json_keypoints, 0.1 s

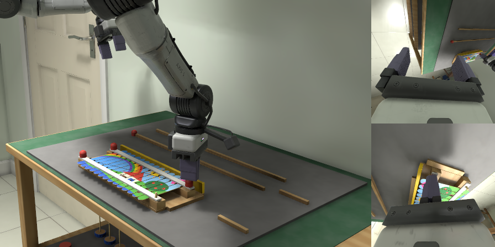R 171 -413 65, 0 0 -100, -70 -72 0, 0. L 222 328 234, 10 -39 -92, 22 -89 40, 94. Base. Camera -268 -1322 492, 41 87 -29, 91 -42 1
{"right": {"points": [170.9, -413.8, 185.3, 177.7, -406.3, 65.3, 163.8, -420.6, 65.3]}, "left": {"points": [210.0, 374.1, 344.0, 235.0, 277.1, 256.7, 209.8, 378.6, 211.2]}, "base": [0.0, 0.0, 0.000]}

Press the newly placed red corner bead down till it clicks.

{"right": {"points": [170.5, -413.1, 181.3, 177.7, -406.2, 61.3, 163.8, -420.6, 61.3]}, "left": {"points": [210.3, 375.8, 345.5, 235.3, 278.9, 258.1, 210.0, 380.4, 212.7]}}
